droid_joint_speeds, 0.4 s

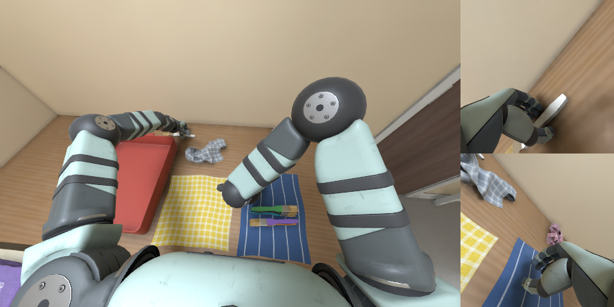R joints 124 -15 53 129 70 13 63, 374 -50 76, -2 -5 -100, 96 -29 0, 26, tips 13 20 105, 17 59 106, 3 59 105, -11 59 102. L joints 100 28 32 63 17 -2 -39, 665 305 12, 0 0 -100, -100 -1 0, 33, tips 13 -16 104, 18 -61 105, 4 -62 105, -10 -63 102. Torso joints 719. Base. Head 5 55. Camera 127 8 641, 57 5 -82, 9 -100 0

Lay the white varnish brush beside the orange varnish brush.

[0.00, 0.00, 0.00, 0.00, 0.00, 0.00, 0.00, 0.67, 0.000, 0.000, 0.000, 0.000, 0.000, 0.000, 0.000, 0.000, 0.000, 0.000, 0.000, 0.000, 0.00, 0.00, 0.00, 0.00, 0.00, 0.00, 0.00, 0.74, 0.000, -0.007, 0.000, 0.000, 0.012, 0.000, 0.000, 0.017, 0.000, 0.000, 0.017, 0.000, 0.000, 0.000, 0.000, 0.000, 0.00, 0.00]
